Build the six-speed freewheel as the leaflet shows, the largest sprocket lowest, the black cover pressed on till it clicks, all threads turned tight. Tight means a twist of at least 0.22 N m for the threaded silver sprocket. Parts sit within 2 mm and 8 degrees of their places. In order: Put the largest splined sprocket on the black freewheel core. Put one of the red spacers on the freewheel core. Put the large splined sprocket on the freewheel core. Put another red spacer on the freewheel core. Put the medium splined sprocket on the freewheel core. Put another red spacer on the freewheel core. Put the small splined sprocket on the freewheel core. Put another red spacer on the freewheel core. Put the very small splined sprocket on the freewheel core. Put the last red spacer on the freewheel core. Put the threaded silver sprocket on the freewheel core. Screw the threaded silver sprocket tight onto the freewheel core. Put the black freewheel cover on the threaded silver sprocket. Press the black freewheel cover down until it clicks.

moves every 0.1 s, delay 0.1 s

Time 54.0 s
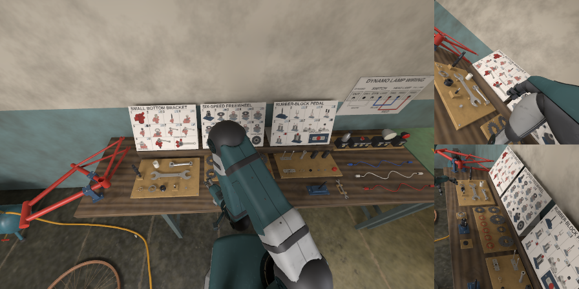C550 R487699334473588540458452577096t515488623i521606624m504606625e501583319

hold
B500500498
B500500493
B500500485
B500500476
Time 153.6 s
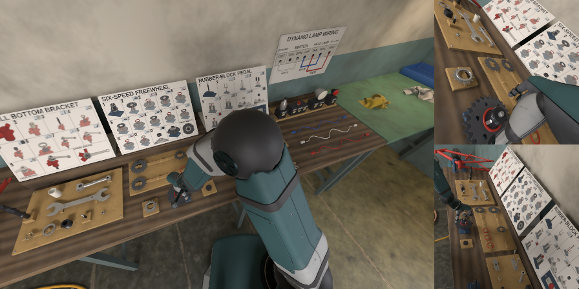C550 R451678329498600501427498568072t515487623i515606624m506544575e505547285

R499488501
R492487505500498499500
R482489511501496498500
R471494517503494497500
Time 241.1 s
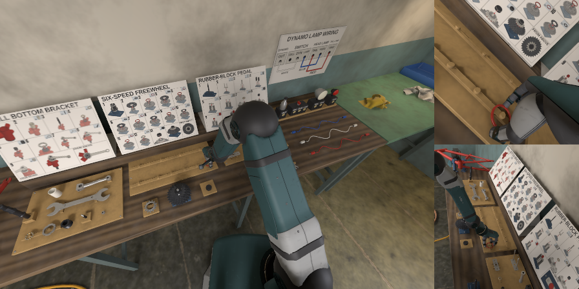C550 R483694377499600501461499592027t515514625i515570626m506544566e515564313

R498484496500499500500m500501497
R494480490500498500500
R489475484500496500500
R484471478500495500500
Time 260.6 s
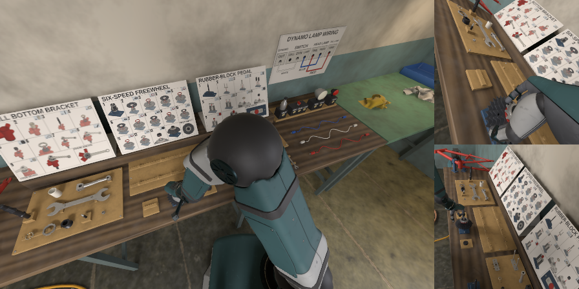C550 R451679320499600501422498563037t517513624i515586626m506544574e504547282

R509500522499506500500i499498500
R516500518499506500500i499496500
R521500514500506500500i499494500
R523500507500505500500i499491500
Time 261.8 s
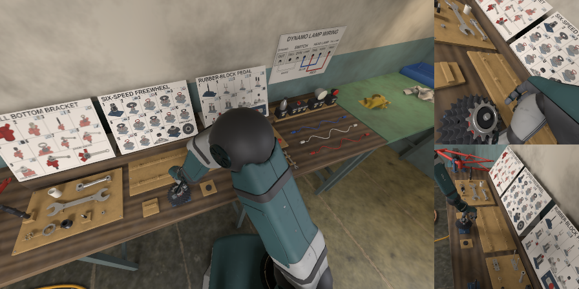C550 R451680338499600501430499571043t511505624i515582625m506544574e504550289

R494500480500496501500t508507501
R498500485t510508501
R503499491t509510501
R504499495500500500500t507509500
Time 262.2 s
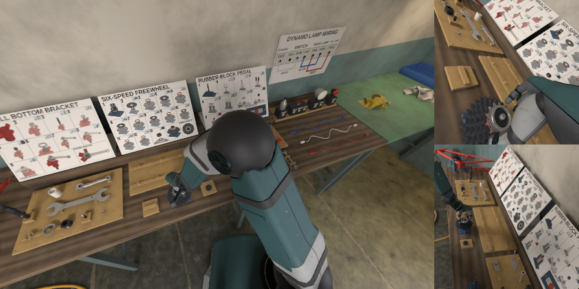C550 R450680330499600501426499568043t513506624i515584625m506544574e503549286

R502500498t505507500
hold
Rt502504500
Rt500503500
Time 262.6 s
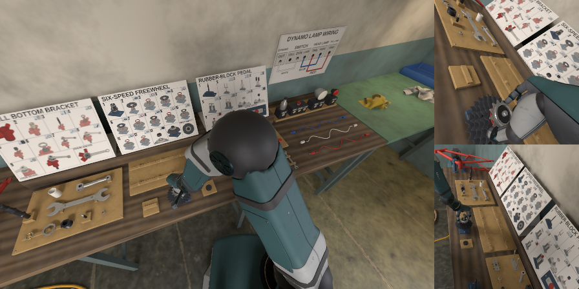C550 R451680329499600501426499567037t518511625i515584625m506544574e504548285

R499500501
R496500504
R492500506t499502499
R487499501500498500500
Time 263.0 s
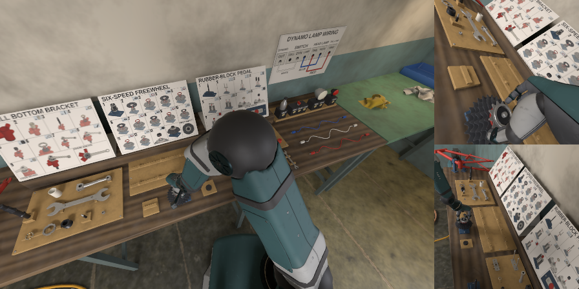C550 R450680330499600501426499567040t517508625i515584625m506544574e503549286

R481499495500496501500
R478499496501496501500t500511500
R479499500500497501500t499512500
R496500493500498500500t497513500
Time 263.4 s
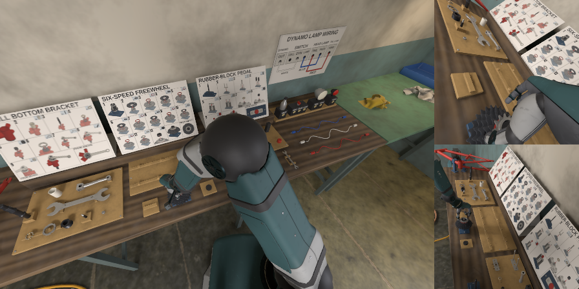C550 R443680328499600501423499564044t519504624i515584625m506544574e501550286

R515500482t496513500
R525500476t496510500
R524500477t497501500
R513500494500501500500t499494500
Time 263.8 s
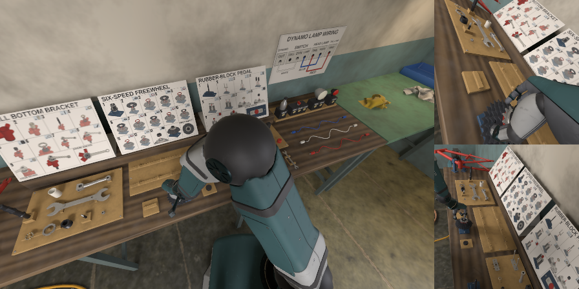C550 R449680321499600501422499563031t515517624i515584625m506544574e502548283

R503500512500503500500t500493500
R504501520500504499500
R510500521500505499500i499498500
R516500518500506500500t500498500
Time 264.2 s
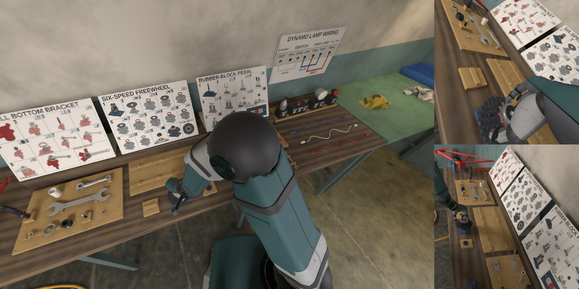C550 R451680325499600501425499566040t515511624i516588625m506544574e504547283

R520500514500506500500i498493500
R523500507500505500500i499491500
R521500503500504500500i499490500
R505501510i501490500
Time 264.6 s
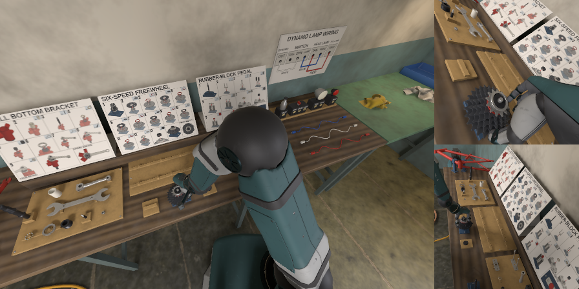C550 R458680329498600501430498571042t515509624i514589625m506544574e507547285

R486500519i501491500
R476500525i501497500
R476500522i500503500
R487500505500498500500i500504500
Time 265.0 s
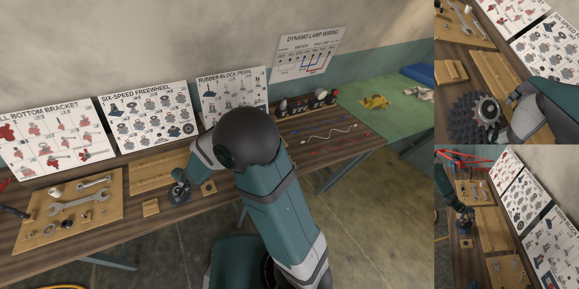C550 R453680337499600501431499572038t514508624i515579625m506544574e505549288

R496499488500497500500t502503501i500504501
R496499481500496500500t506505501
R492500480500496501500t509506501
R486500484500496501500t510508501
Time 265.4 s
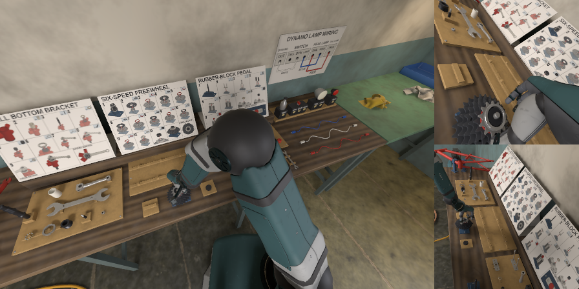C550 R450680333500600501427499568045t509504624i515584626m506544574e503550288

R482500489500496501500t510510501
R478500495500496500500t508513501
R480499498500497500500t504514500
R496500491500498501500t501515500
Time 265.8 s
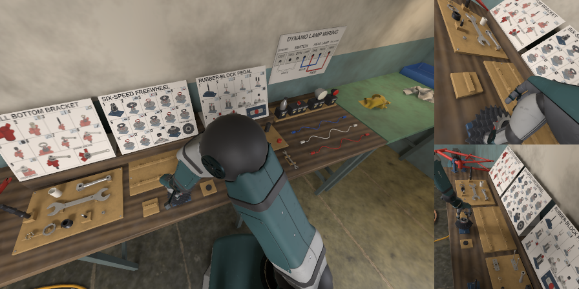C550 R443680329500600501423499564044t521505625i515584626m506544574e501550286

R515500482t498512499
R525500476t497507499
R525500477t495497500
R514500494500501500500t495493500
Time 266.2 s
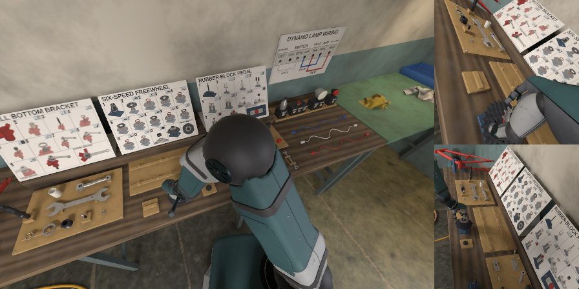C550 R450680320498600501422498563031t519518624i515584626m506544574e503547282

R503500511500502499500t496492500i500500499
R503501520500504499500t498495500i499497499
R509501522500506500500i499497499
R516500519500506500500
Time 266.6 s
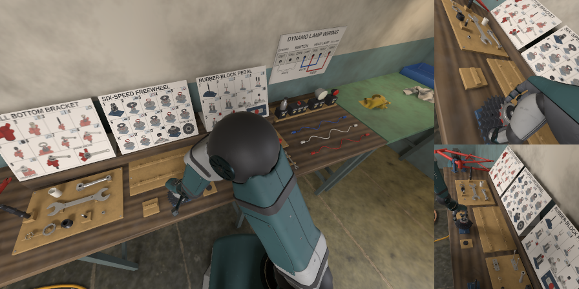C550 R452680326499600501425498567041t515510624i516588625m506544574e504548284

R521500514500506500500i499494500
R524500507500505500500i499492500
R521500503500504499500i499490500
R505500510i500489500
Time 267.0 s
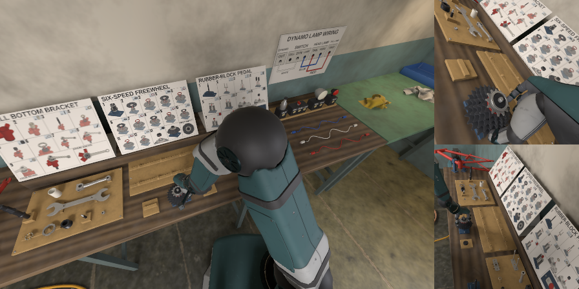C550 R459680329498600501430498571042t515509624i514589625m506544574e507547285

R486500519i501490501
R475500525i501497501
R475500522500500500500i501503500
R487499505500499500500i500505500
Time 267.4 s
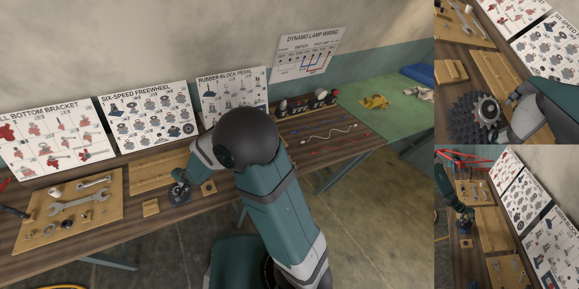C550 R453680337499600501430499572038t514508624i515579625m506544574e505549288

R496499488501497500500i500504500
R496500481501496501500t506505501
R492500480500496501500t509506501
R486499483500496500500t510508501
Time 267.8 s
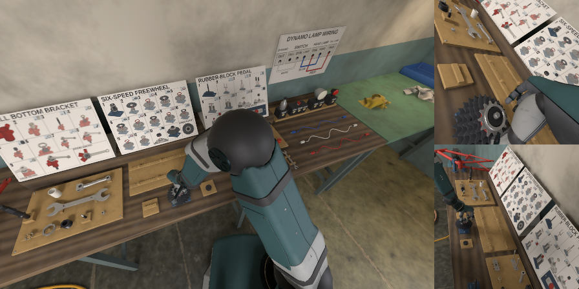C550 R450680333499600501427499568044t508504624i515583625m506544574e503550288

R482500488500496500500t510510501
R478500495500496501500t508513501
R480500499500497501500t505514500
R496500492t502515500
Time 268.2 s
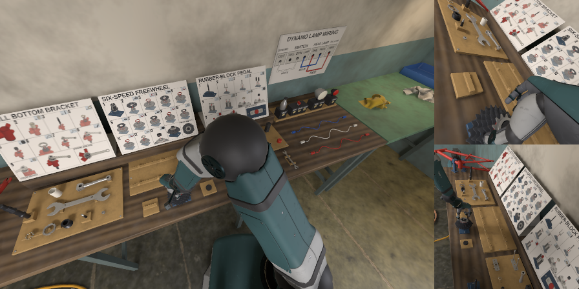C550 R443680329499600501423499564044t521505625i515583625m506544574e501550286

R515500482
R525499475t498507500
R525499477t495497500
R514500494t494493500
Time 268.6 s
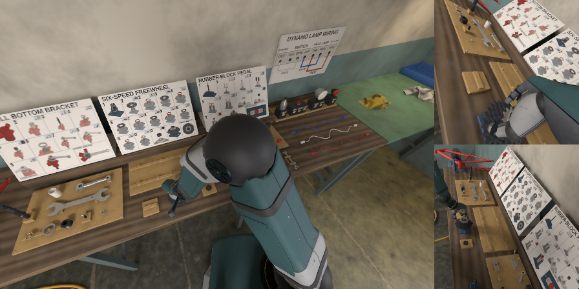C550 R449680321498600501422498563031t521518624i515583625m506544574e502548283

R503501512500502499500
R503501521499504499500t498495500
R509501522499506500500
R516500518500506500500
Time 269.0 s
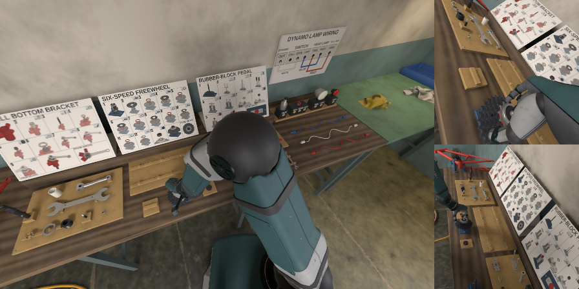C550 R451680325499600501425499566040t515510624i516587625m506544574e504547283

R521500514500506500500i499494500
R524500507500505500500i499492500
R521500503500504500500i499490500
R505501509i500490500
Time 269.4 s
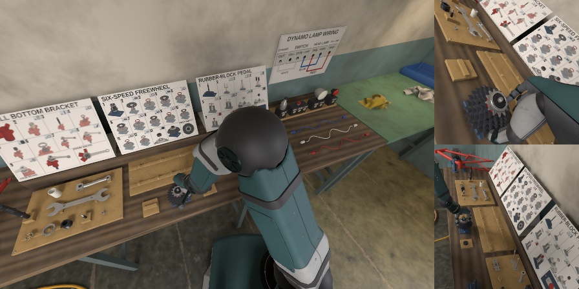C550 R459680329499600501430498572041t516509624i514587625m506544574e507547286

R486500519i501491500
R475500525i501496500
R475500523500499500500i501503500
R487500506500498500500
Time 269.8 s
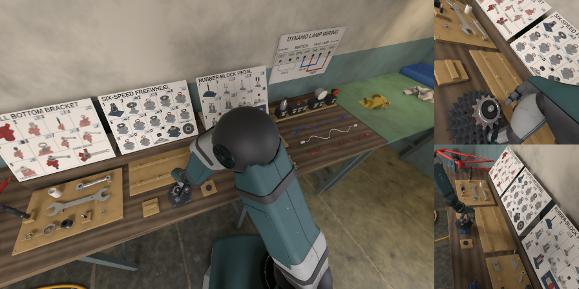C550 R452680338499600501430499572041t513505624i515580625m506544574e504550289

R496499489500497500500t502505500i500504500
R497499480500497501500t505506500
R494500480500497501500t508507500
R497500485500497501500t510508501
